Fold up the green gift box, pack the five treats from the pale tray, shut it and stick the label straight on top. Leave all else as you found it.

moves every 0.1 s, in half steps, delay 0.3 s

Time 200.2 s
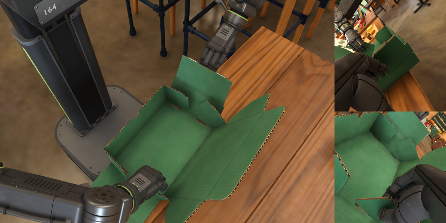C559 R483667301510599505560490580010t513527604i518550605m503550605r490550602l476552592e397614299 L526657388491599489563514576081t513511603i518411604m503410605r489410602l476413586e530602479

Rt500505498i500498499m500499499l501499500
Rt501513495i499495497m500498498r500498499l501498499
Rt502520491i499492496m501496497r500496498l500498499
R495500503498502496500t502519491i499490495m501495497 L497496497
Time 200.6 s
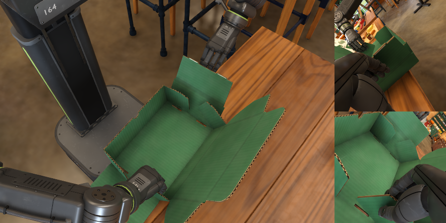C559 R483667301510599505560490580001t513530605i518544606m503544606r490545603l476546592e397614299 L526657388491599489563514576081t513511603i518411604m503410605r489410602l476413586e530602479

R489502509494502489500t502519492i499488495m501494498l500499500 L495494493
R483504514489504485500t501518492 L492490488
R478506516486504483500 L489486482498502499500
R477506517484504481500 L487484478
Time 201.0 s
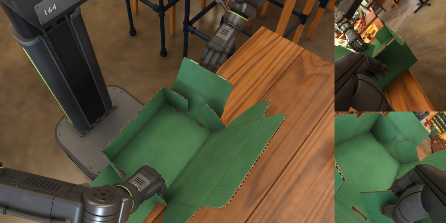C559 R482667301511599504560490579000t513534603i518545605m504544604r489543602l476544591e396614300 L526657388491599489563514576081t513511603i518411604m503410605r489410602l476413586e530602479

R477506517486504480500e449494501 L485482474500504500500
R477508517486504480500 L487482473
R480508517484504481500 L487480473e511498472
R480510517484504481500 L487480473500502500500
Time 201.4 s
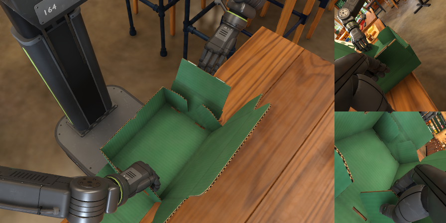C559 R480668303521598496561490579000t513534604i517544605m504544605r489543602l477544592e389614300 L525655385491599489564514575081t513511603i518411604m503410605r489410602l476413586e531603478

R480510517484504481500 L487480473
R480510517486504483500 L487482473500504500500
R480510517486504483500 L487482473
R483510517484504481500 L489484480
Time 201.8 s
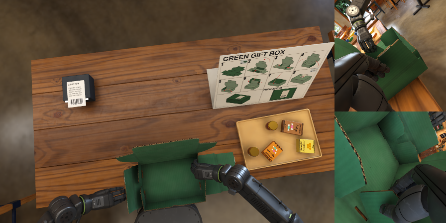C581 R530757229485594530402490480000t513534604i517545605m504543605r489543602l477544592e607699170 L446738201514599502402514486081t513511603i518411604m503411605r489410602l476413586e379690137

R502512476524504504500 L514490504
R502510480520502502500
R500506486512502502500
Rt500517492i499487494m500495497
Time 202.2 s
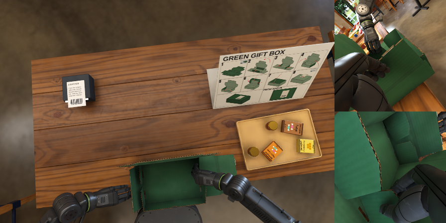C581 R531758225483589543402491482000t513534604i517545605m504543605r489542602l477544592e611699164 L451736204514599501402514487081t513511603i518411604m504411605r489410602l476413586e381690141

hold
hold
Lm499499500
hold
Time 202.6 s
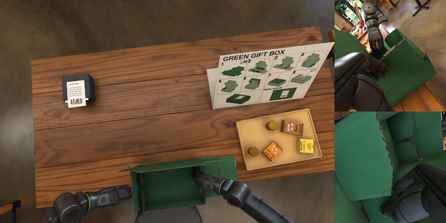C581 R531759223483585549402491482000t513534603i515545605m504543605r489542602l477544592e613699162 L451736204514599501402514487081t513511603i518411604m503411605r489410602l476413586e381690141

hold
Rt501517493i502486494 Lm500499500
R500496500
Lm501499500
R500498498t499518492i498489495
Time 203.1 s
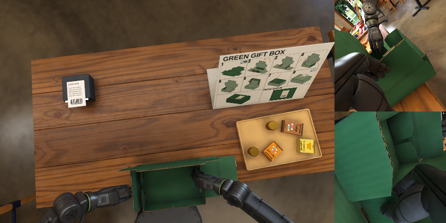C581 R531759223483585549402491482000t513534603i515544605m504543605r489542601l477544592e613699161 L451736204514599501402514487081t513511603i518411604m503410605r489410602l476413586e381690141

hold
hold
L526492502500502502500
L550486506500502504500
L568488508500502508500
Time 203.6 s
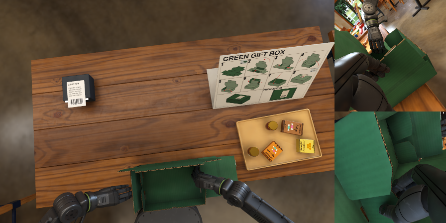C581 R531759224483585549402491482000t514533604i519544605m504543604r489542601l477544592e613699161 L451736204514599501402514487081t513511603i518411604m504410606r489410602l476413586e381690141

L570498508500500512500
L566510506500500516500
L562520504500500516500t500499500i500501500m499500499l500499500
L556530504500500514500
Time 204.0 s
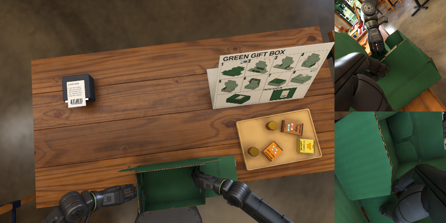C581 R531759224483585549402491482000t513533604i519544605m504543604r489542601l477544592e613699161 L457734205512599501401512488081t513511603i518411604m504410606r489410602l476413586e383691146

L548540502500500512500t500498501i500502501m500502500r500503500l500502501
L540548502t500498501m500502500e530518528
L530554500t500494501i500505501m500504500r500503500l500501501e526520520
L522556500t500494502i500503501m500501501r500504500l500503502
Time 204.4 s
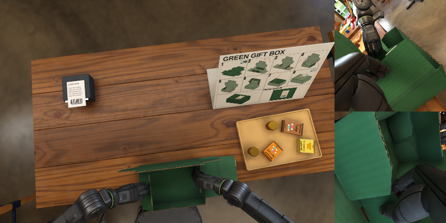C581 R531759224483585549402491482000t513533604i519544605m504543604r489542601l477544592e613699162 L467737206503600500401503488081t513510603i517413604m503412605r489410602l476413586e389693154

L514554500t500489502i500504501m500502501r500506500l500505502
L508550498t500483502i500508502m500505501r500506500l500505502
L504546498500500500500t500484501i500508501
L502542498t500485500i500508501m500504500r500501500
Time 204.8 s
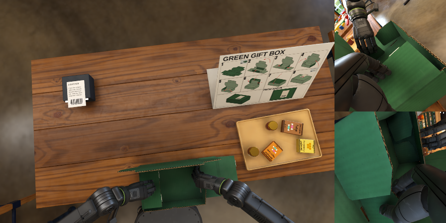C581 R531759224483585549402491482000t513533604i519544605m504543604r489542601l477544592e613699161 L473745207500600500401500488077t513504605i517416606m503415605r489415602l476415587e394696158

L500536498t500493499i500505500r500501500
L498530498t500493499i500506500m500503500r500502500l501501501
L498526498t500499499i500502499l501502501
L498520498t500500498i500506498m500511499r500503500l500503502
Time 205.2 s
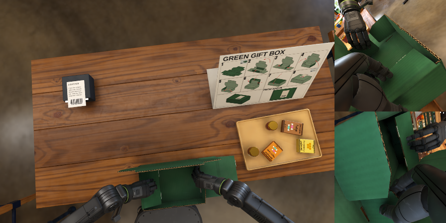C581 R531759224483585549402491482000t513533604i519544605m504543604r489542601l477544592e613699161 L474753207501600500401501488052t513486607i517424607m503420606r489420602l476420589e396700158

Ri497488494r501498499 L496516498t500500498i500507498r500508500l500508502
L496512498i500507499r500513500l500513501
L496510498t500497499i500506500m500504500r500513500l500512500
Ri501487494 L496508498m500504500
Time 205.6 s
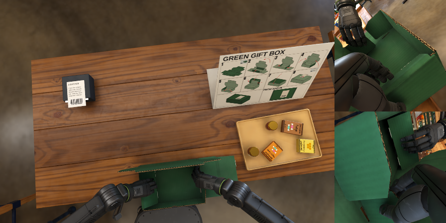C581 R531759224483585549402491482000t513533604i519544605m504543604r489542601l477544592e613699162 L474758207501600500401501488043t513482605i517428606m503425605r489423602l477421590e397702157

L496506498t500497500i500505500r500505500l500502499
Lt500497500m500503500r500501500l500502500
Ri498489495m499496498 Lt500496500i500504500l500502500
Lt500494499i500504500m500503500l500503500
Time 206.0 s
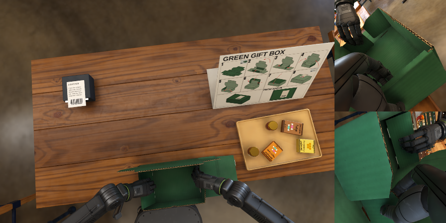C581 R531759224483585549402491482000t512533604i516544605m504543605r490543602l477544592e613699162 L474759207501600500401501488034t513480604i517435605m503433605r489436602l477436592e397703157

Lt501493499i500505500m500503500r500501500
L498500498t501492498i500506499m500504499l500502500
Ri498488494m501497498 Lt500494499i500504499m500503500l500502500
Lt500497499m500502500
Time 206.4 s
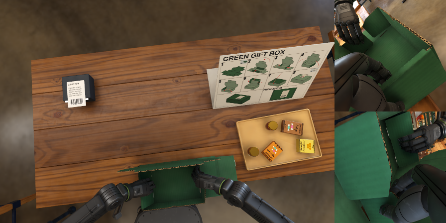C581 R531759224483585549402491482000t513533604i519543605m503543605r490543602l477544592e613699162 L474760207500600500401500488030t513479604i517437605m503436605r489437602l477439592e397703157

Lt500499500i500502500m500501500
L498502498t501492499i500505500m500502500r500501500
L494504496t501485496i500508498m500504499r500502500
L492508494t502484496i500509498
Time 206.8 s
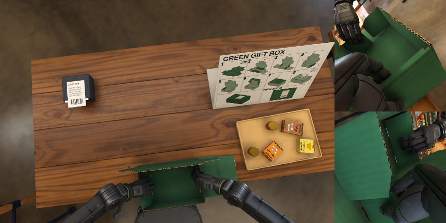C581 R531759224483585549402491482000t512533604i517544605m504544604r490543602l477544592e613699162 L474760207500600500401500488028t513478604i517438605m503438605r489438602l477441591e397703157

L492508494t502484495i500510498m500506499r500502500l500502500
L494506496i500510498m500506499r500502500
L494506496t501487496i500512498r500503499
L494508496t502486495i500513497m501507498l500501500
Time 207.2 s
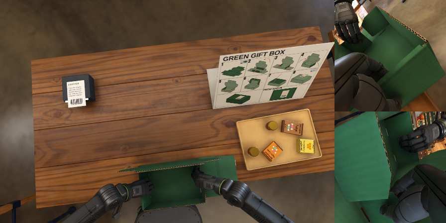C581 R531759224483585549402491482000t512533604i517544605m504543604r490542601l477544592e613699162 L473761207500600500401500488020t513472603i517441605m503440605r489440602l477441591e396703156

L492508496
Rt501517493i500487494m500496498r500498499 L492508496
hold
hold
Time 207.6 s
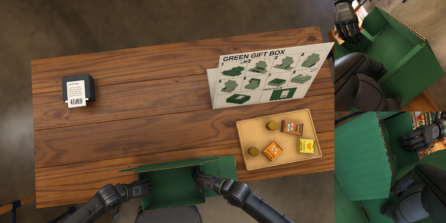C581 R531759224483585549402491482000t512533604i517544605m504544604r490543602l477544592e613699162 L472761207501600500401501488018t513472603i518441605m503441605r489441602l477443592e396703156

Ri498489495
hold
hold
L496506498500498500500t503478490i499517494m500509497r500503500
L498504498500498496500t503477490i499518494
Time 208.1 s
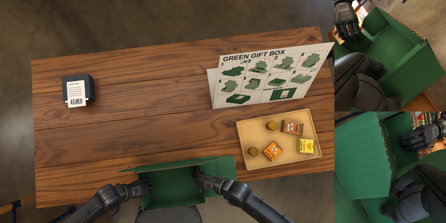C581 R531759224483585549402491482000t513533604i520543605m503543604r489543602l477544592e613699162 L472761206501600500401501488018t513471603i518441605m504441605r489441602l477444592e396703156

L498500498500498494500t503475489i499519494m500511497l500501500
L500498498500498492500t503474488i499519494r501504499
L500498500500498492500t504473487i499520494r501505499l500502500
L498498500502500488500t504472486m500511496
L498498500502500486500
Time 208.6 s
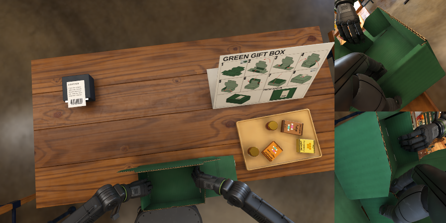C581 R531759224483585549402491482000t513532604i521543605m503543604r490543602l477544592e613699162 L472760206503600500401503487017t513471603i517442605m504442605r489441602l476444592e395703155

L496498498502500486500
Rt500518492m500498499 L498498498502498486500t504475487i501517494m500508498r500503499l500503500
L496498498502498486500t503478489i501516494m500507498
L496498498502500488500m501508497r500502500l501502500
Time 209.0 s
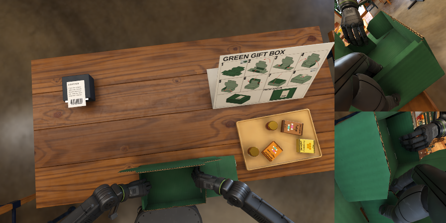C581 R531759224483585549402491482000t514532604i521543605m503542604r490541601l477544592e613699162 L472760207509600501401509487004t513465601i516449604m503448603r490446601l476445592e395704153

L498498498t503476487i499517493m501509497l501503500
hold
Rt499518493i496488494 Lr500503499l500503499
hold
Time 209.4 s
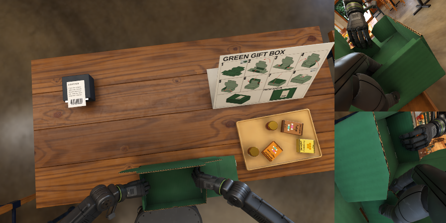C581 R531759224483585549402491482000t514533604i521544605m503543604r490541601l477544592e613699161 L472760206517599502402517487004t514465602i518449604m504448604r490447601l477446592e394705151

hold
hold
Lt501482492i499512496m500505498r500502500l500502500
L502502500502498500500t500495498i499503499m500502499r500501500l500501500
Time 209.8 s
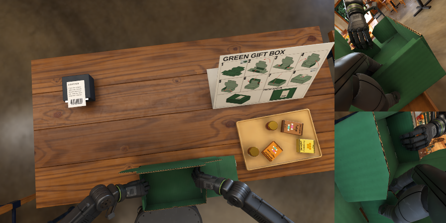C581 R531759224483585549402491482000t514532604i522543605m503543604r490541601l477544592e613699161 L472760206517598502402517488004t514465602i518449605m504449604r490448601l477447592e394706151

Rt499519492i495488494m500499500r501498499 L504512506506498502500t500501500i500499500m500499500r500499500l500499500
L504522512512500504500
L502528512512500504500t500498499
L502528510510500504500r500501500
L502524504t498503501i499499500m499499501r499503501l500503500
Ri494487493 L502520500t499497499i499503499m499500500r499505501l500504500e506504504
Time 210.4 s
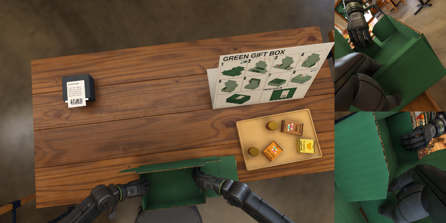C581 R531759224483585549402491482000t515532604i523542605m503542604r490541601l477544592e613699161 L472761207516599505402517488008t514469603i518448605m504448604r490447601l477446592e394706151

L502520498t500489497i499506498m500503499l500501500e506502504
L500518498t501485495i499508498l500501500
Rt500517493i501487494 L498518498r501503499l500501500
Lt501488496i500504499r501504499
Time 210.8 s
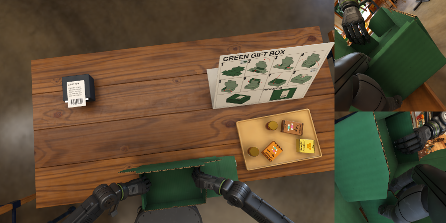C581 R531759224483585549402491482000t514532604i520543605m503543605r491541601l477544592e613699161 L472765209515599509402516488011t513471603i518449605m503447605r489449602l477448592e395708151

Lt500491497i500502499r501503499
Lt500494498i500501499m500499500r500502499
Lt500497499i500499500m500498501
Lt500498500
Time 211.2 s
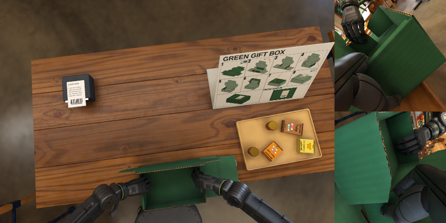C581 R531759223483585549402491482000t512533604i514544605m503543605r490542601l477544592e613699162 L472766209515598509402516488006t513469603i517452604m504450604r489451602l477449592e396707152

Lt500497499
Lt500495499i500501500
Lm500501500r500501500
hold
